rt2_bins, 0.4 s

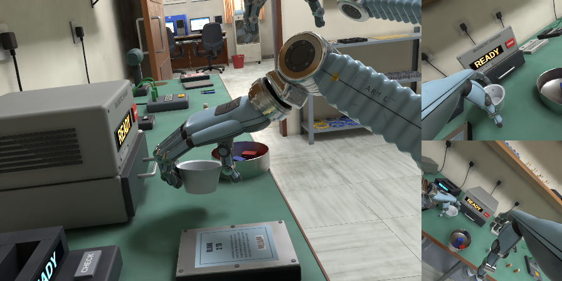R 481 -228 275, 0 0 -100, 100 0 0, 108, tips 16 23 126, 25 155 127, 7 155 127, -11 156 122, -28 156 103. L 678 -15 65, 1 -19 -98, -97 23 -6, 76, tips 16 -39 128, 25 -133 128, 6 -132 127, -11 -128 122, -28 -130 106. Camera 675 565 307, -2 -95 -31, -99 6 -11

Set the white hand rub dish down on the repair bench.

0 128 128 128 128 128 128 0 128 128 128 128 128 128 128 128 128 128 128 128 128 128 128 132 138 105 101 144 135 109 128 128 128 128 128 128 128 128 128 128 128 128 128 128 128
